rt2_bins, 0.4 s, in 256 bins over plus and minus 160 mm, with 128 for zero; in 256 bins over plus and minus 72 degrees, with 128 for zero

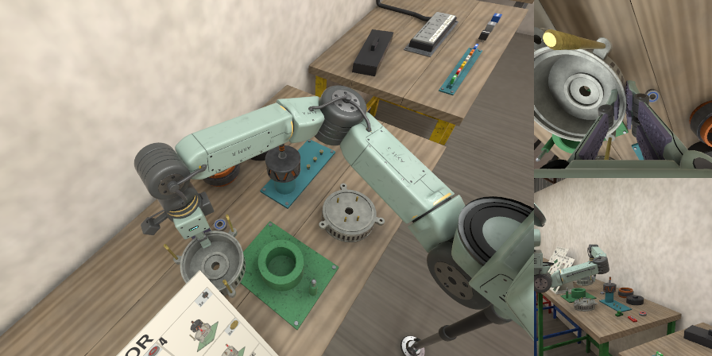R 620 335 109, 1 0 -100, 98 -19 1, 8. Base. Camera 266 353 700, 53 -31 -79, -61 -79 -10

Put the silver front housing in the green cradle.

0 100 106 134 128 129 184 254 128 128 128
